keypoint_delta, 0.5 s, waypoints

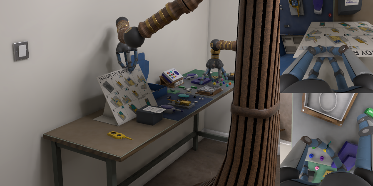R 561 744 2826, 0 100 0, -51 0 86, 4, tips 0 -12 163, 126 0 172, 0 12 162, -126 0 172. L -71 527 2329, 14 99 -10, 17 -12 -98, 11, tips 0 16 179, 15 1 180, 0 -14 180, -14 -1 180. Base. Camera 783, 0 28 96, 100 1 0

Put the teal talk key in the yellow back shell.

R465465450496500542496495531t500507495i491500505m500490493r509500504 L468500451497501511501498490t500490496i486499492m501512491r516501492 B500500500
